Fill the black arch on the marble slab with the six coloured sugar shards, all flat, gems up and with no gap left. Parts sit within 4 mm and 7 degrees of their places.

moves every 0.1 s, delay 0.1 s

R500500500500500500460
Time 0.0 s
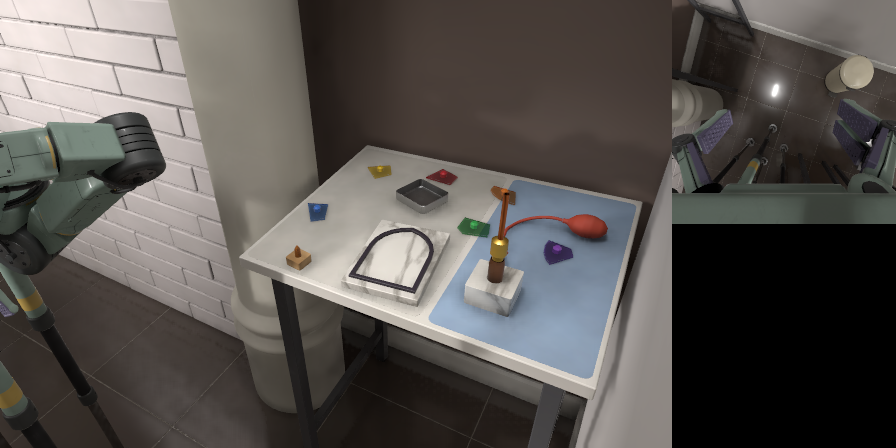C535 R382612355537592493476502403120e414582425

R503495505498497499460
R509486514493492498460
R520477531485483497460
R531472549476473496460e510498566
R538476560470468496460e512511579
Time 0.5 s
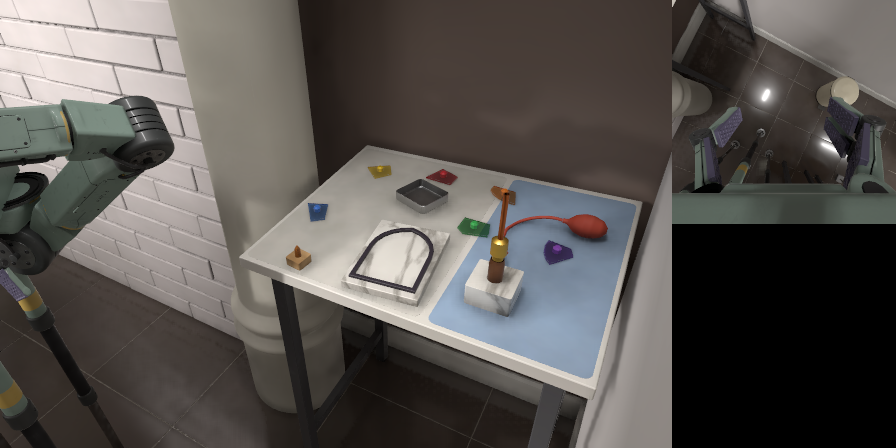C535 R388604364543589485495486401098e415580436

R541486564466467497460e511525585
R541494564465468499460e509539583
R542497564463469501460e505552581
R533499552470476502468e496546568
R522500535480484501500e488530554
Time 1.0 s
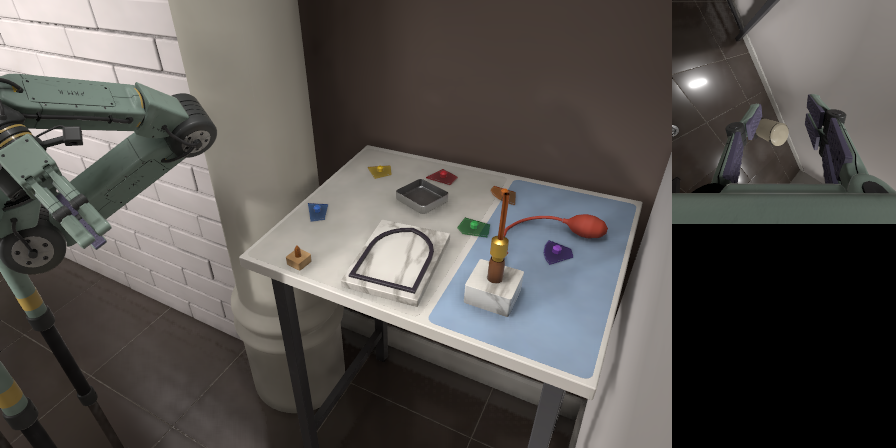C535 R409598399562569463543430442052e420597480

R511500517490492501500e488513531
R504500506e494503512
R501500501500499500500
hold
hold
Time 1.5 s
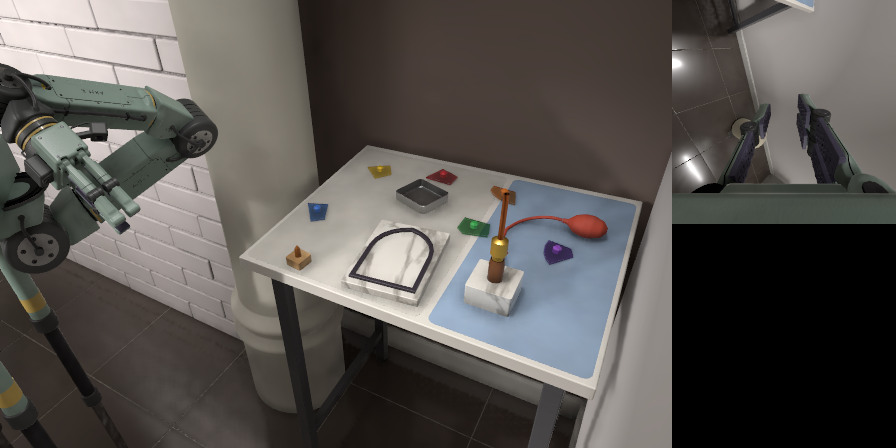C535 R413598406565564460549424457034e415605495

B501499500
B503496502
B507492503
B511488505
B514483506
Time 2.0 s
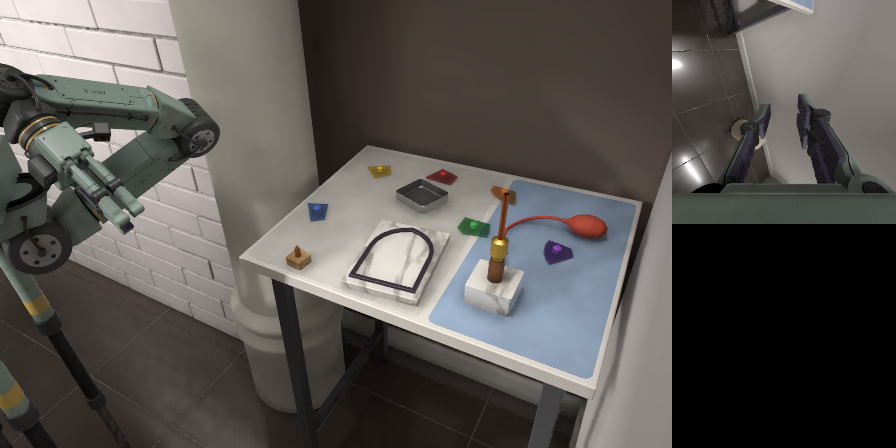C535 R415598405566564461549424458034e417605495

B518479508
B520476509
B523473510
B526471511
B529467513
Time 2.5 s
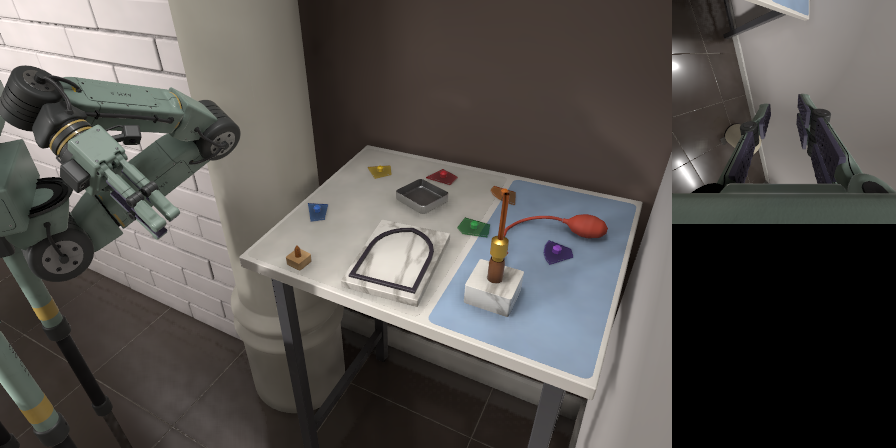C535 R430598401567564463550424459034e428605491

B530465513
B533463514
B535461515
B536459516
B536458516
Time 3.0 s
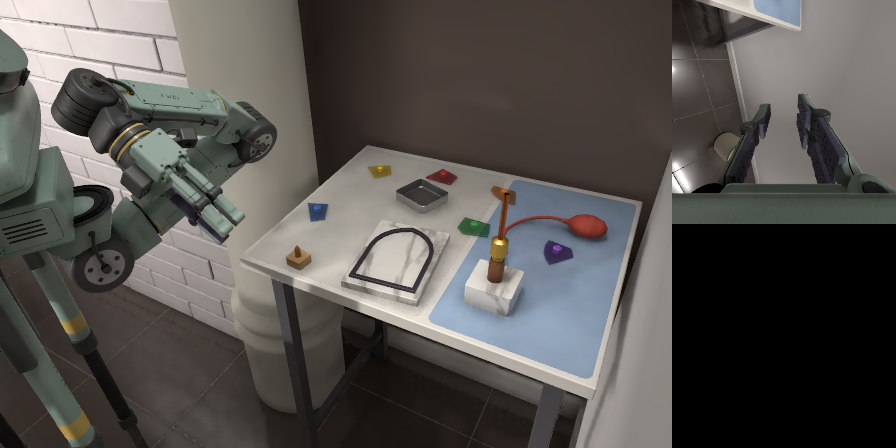C535 R455598395569564467553424462034e447605485

B537457516
B538457517
B539457517
B538458516
B537458516
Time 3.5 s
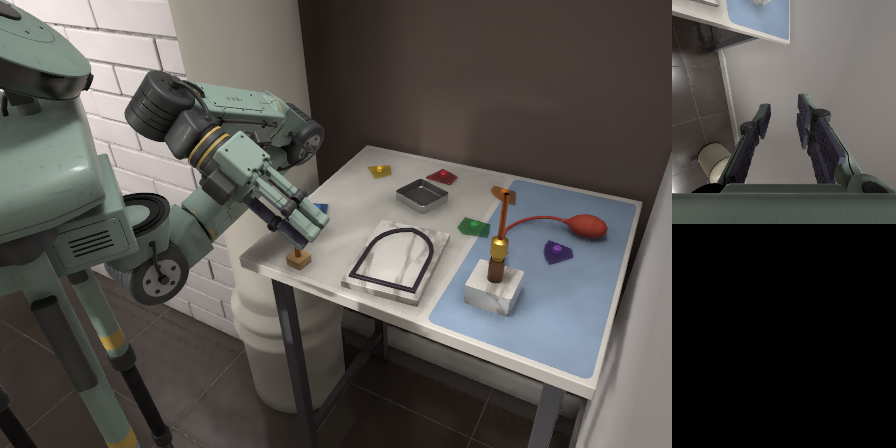C535 R485598390571564471555424465034e471605479

B536458516
B534461515
B532463514
B530465514
B529467513
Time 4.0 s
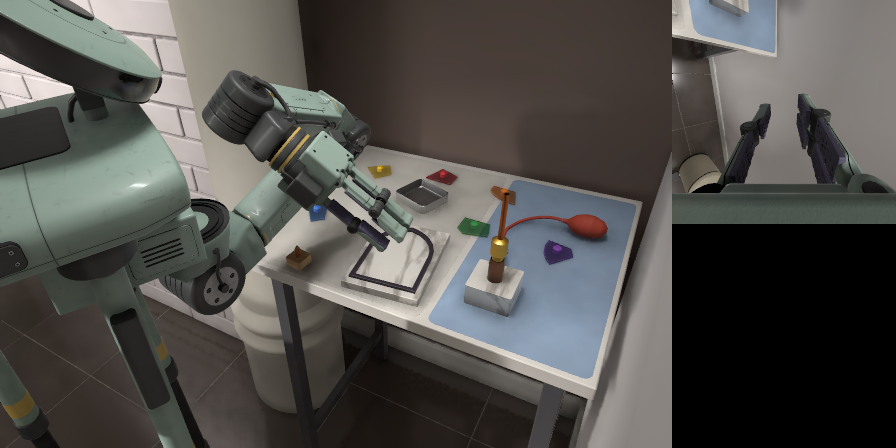C535 R512598387572564475557424469034e493605475

B527470512
B523473510
B521475509
B518479508
B515484506
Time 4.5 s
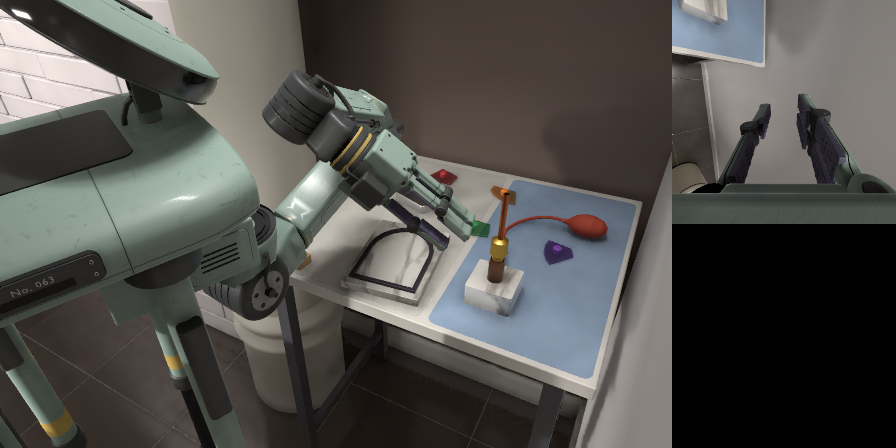C535 R531598386573564478558424471034e510605473

B511487505
B507491503
B504495502
hold
hold
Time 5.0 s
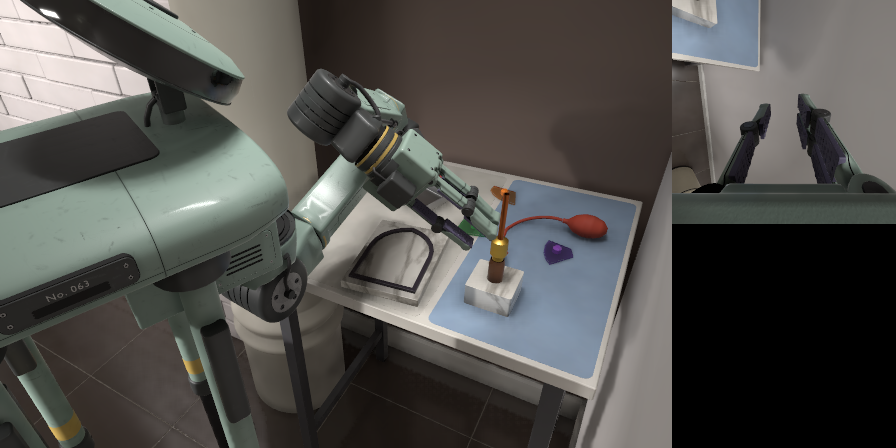C535 R537598386574564479559424472034e516605473

hold
hold
hold
R500500502e495499504
R499501505501500501500e489498509
R499504513501500502500e482503516
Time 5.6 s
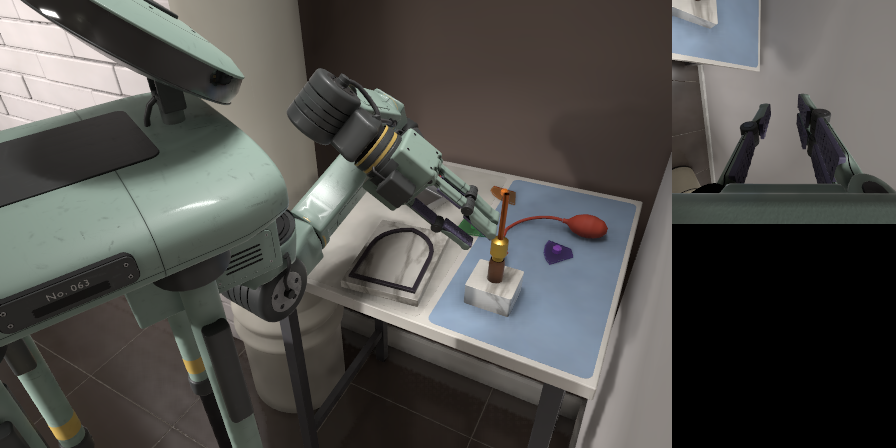C535 R537598386574564479559424472034e515605473

R499507522501501503500e473510524
R498511536502500505500e459516534
R498514548502500508500e443521539
R501518558503500510500e425523540
R504521566503500511500e411520533
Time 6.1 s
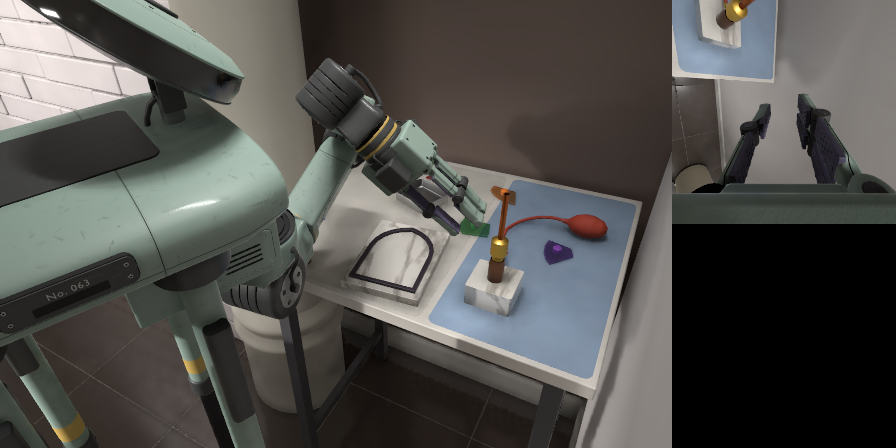C535 R536603402568571481565430470034e496611488

R506523568503500511500e424521521
R509524568504500511500e444519511
R514525565504500511500e456509504
R517525564504499511500e469503501
R521525565504499512500e479494499
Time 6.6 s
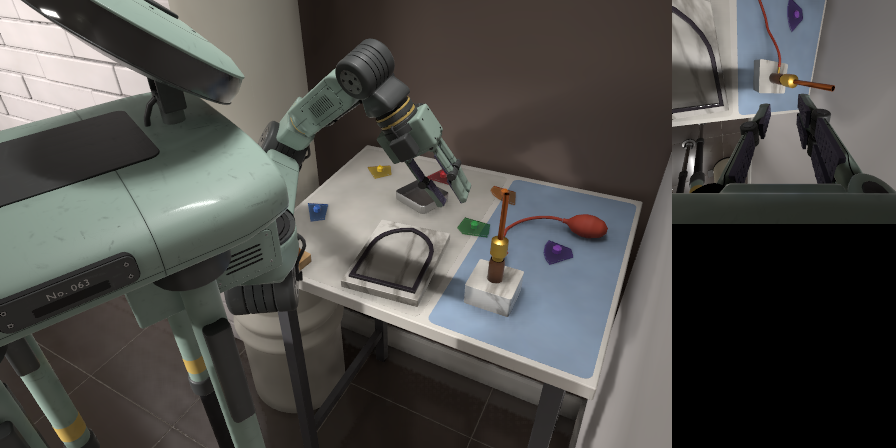C535 R540616438552584484577446466034e459621497

R525525563505500512500e493489498
R529525560505500511500e503483497
R533525559505499511500e515483497
R537524557505499511500
R541525555505500511500e537480494
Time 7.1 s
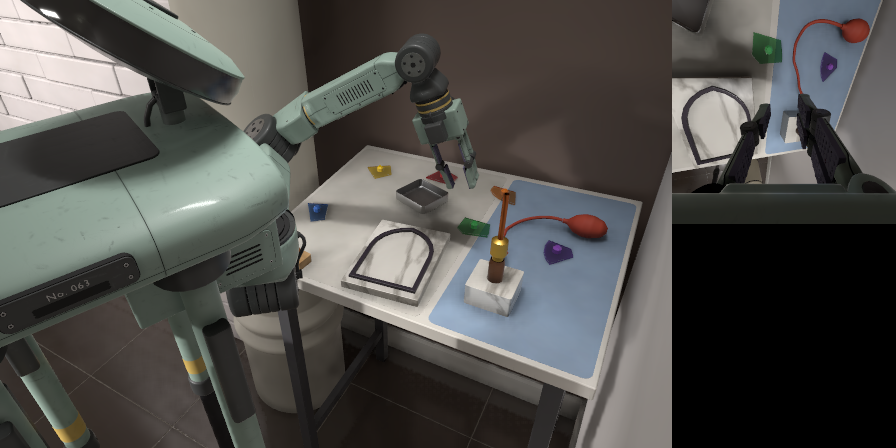C535 R553630472532594489587467464034e457616497

R545525553506500511500e545480491
R547524551506499511500
R548524546506499510500
R548524542506500509500
R542522533505500507500
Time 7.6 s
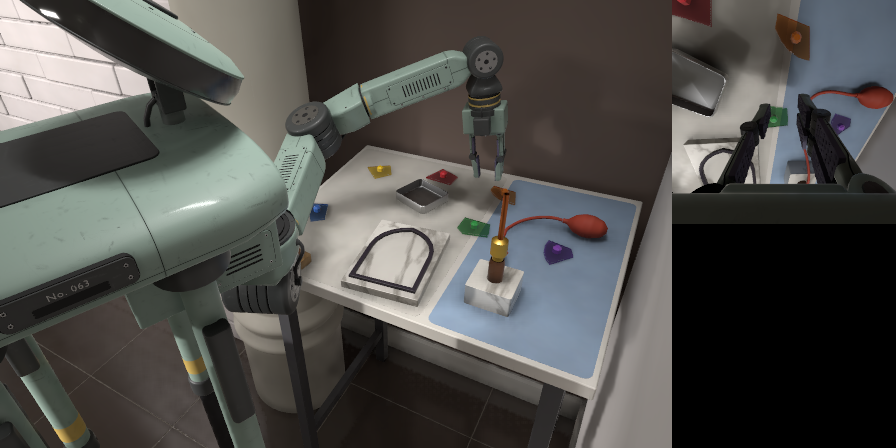C535 R575644502511599495592488462034e484610492

R535521524504500506500
R524518514504500504500
R516515507503500502500
R509510503
R504506500
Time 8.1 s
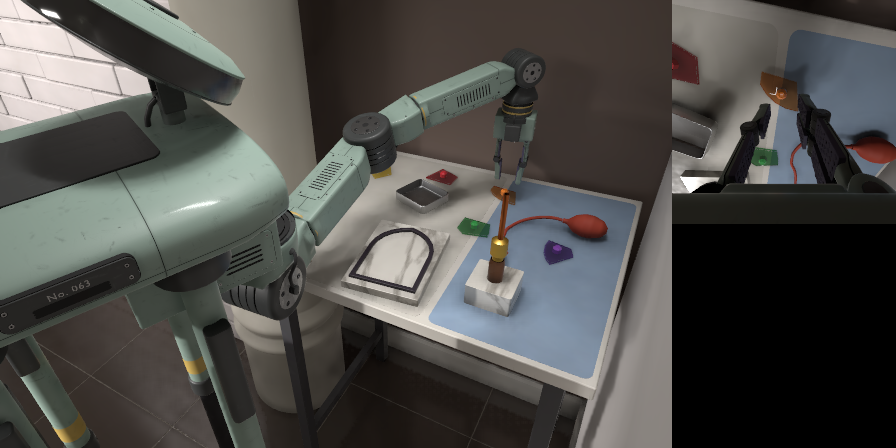C535 R590655515500600499592500462034e509614481

R502504499
hold
hold
hold
hold
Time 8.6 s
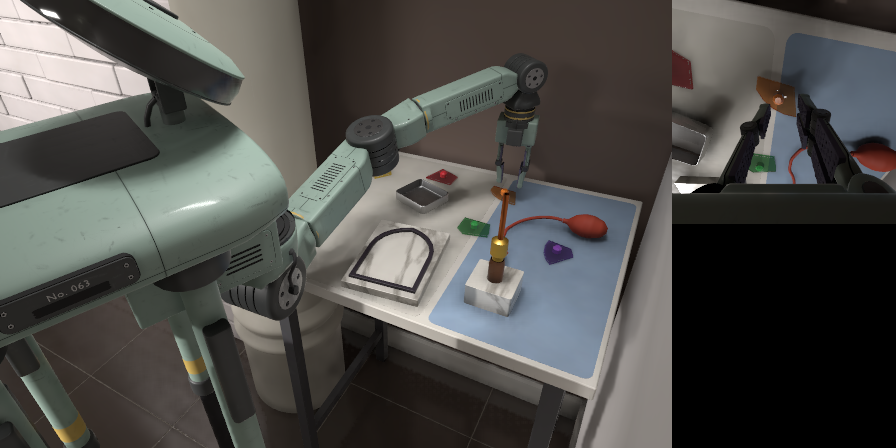C535 R591657515500600500592500462034e510615481

R500500500
R498501501
R497507503
R497513504
R497516504
R498514503
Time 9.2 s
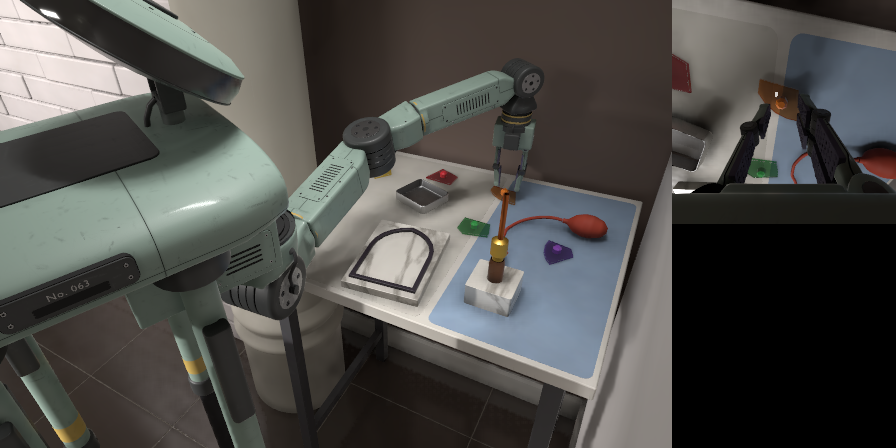C535 R590661516500600500592500462034e508616482

R499511501
R500508500
R500504500
hold
hold
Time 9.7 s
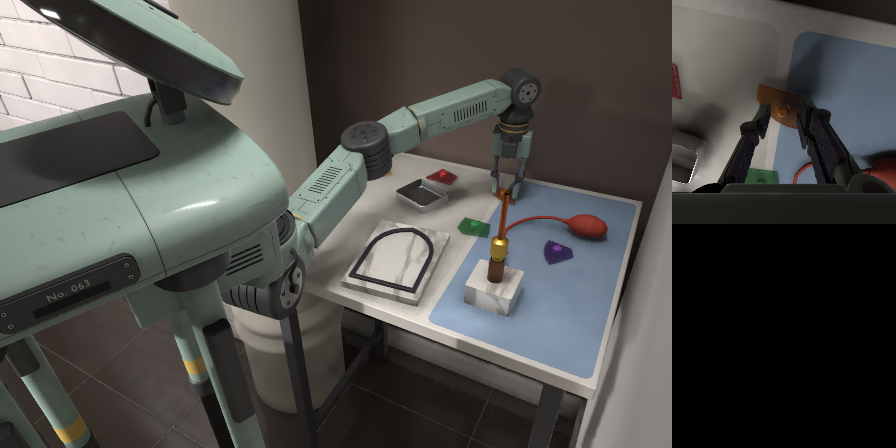C535 R589665517500600500592500462034e507619484

R500501500500500500466
hold
hold
hold
hold
hold
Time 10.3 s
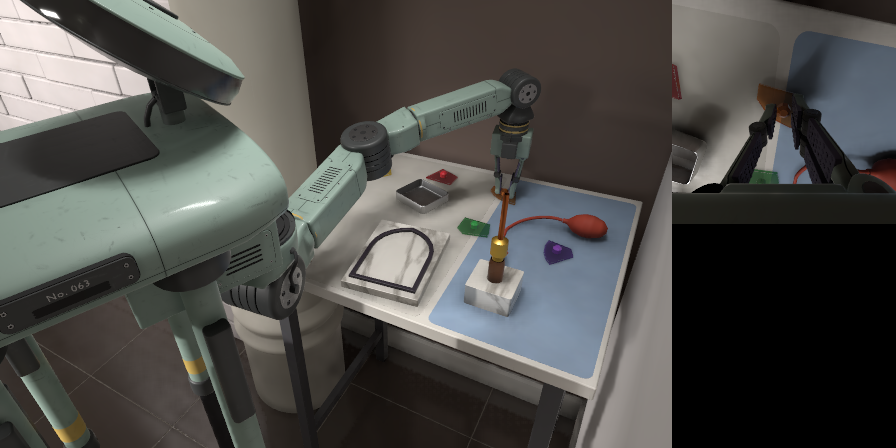C535 R589666517500600500592500462017e506619484

hold
hold
hold
hold
R500495500
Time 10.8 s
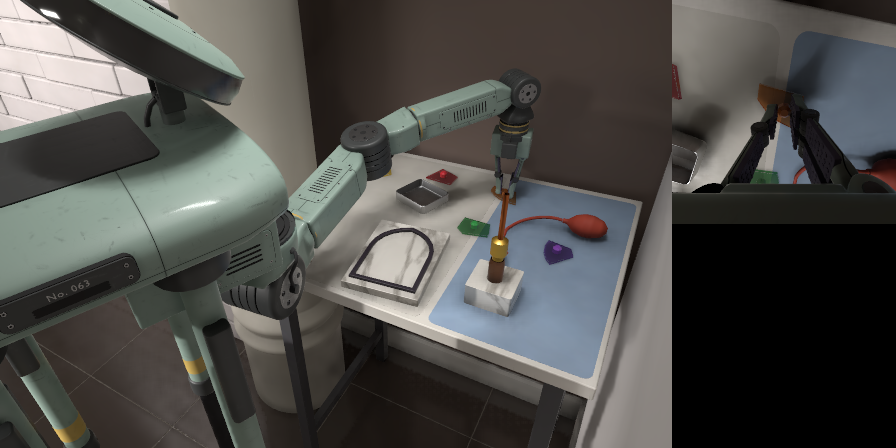C535 R589666517500600500592500462016e506619484

R499490500
R498483499500501500500
R494478497500504500500
R481476488500514500500
R466476480500525500500
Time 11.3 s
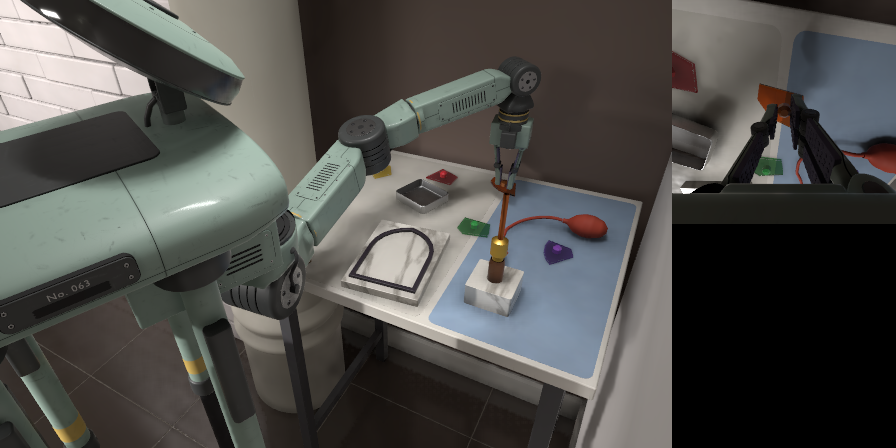C535 R587657515500600500590500457016e506615484

R452481472500535500500
R443488466499542501500e436487520
R440495463499545502500
R439498463498545502500
R439500463498545502500e440494504
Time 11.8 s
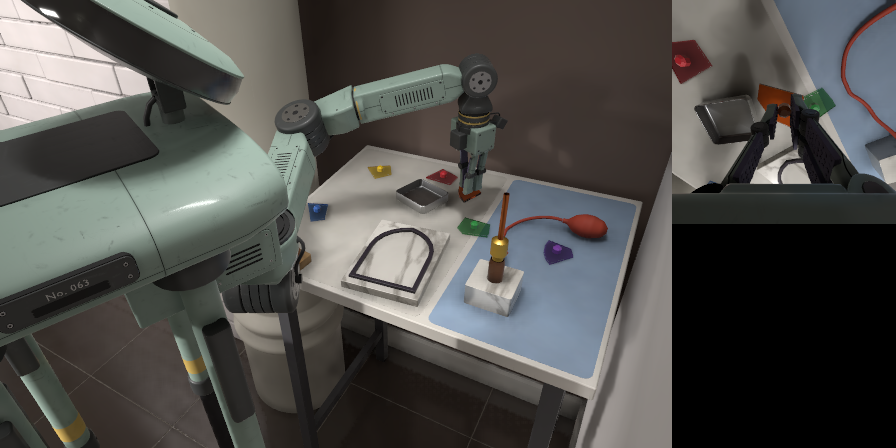C535 R560650498501600502539502408016e474609494

R438501463498545502500e442495500
R438501463499545501500e444499497
R442502465499543501500e447500494
R454506472499535502500e460505495
R467511479498526502500e473512498
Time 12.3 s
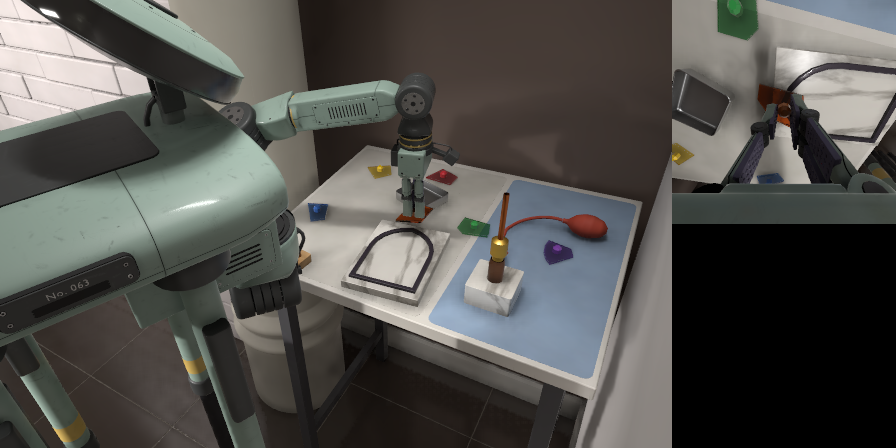C535 R528651478501600502460502408016e443608493

R483515489498514501500e486513500
R494515496499505501500e495509501
R499512499e499508502
R500508500e500504501
R500504500
